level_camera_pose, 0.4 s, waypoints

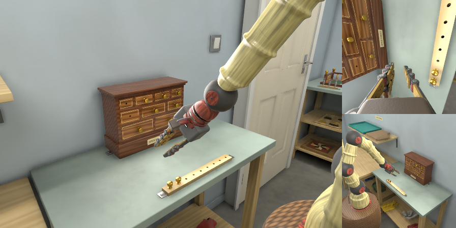R -18 360 651, -51 75 42, 50 65 -57, 29. Base. Camera 462, 0 35 94, 100 0 0
R496590413449575542550565443029 B500500500

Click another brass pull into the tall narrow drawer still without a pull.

R503592400476596517563529428029
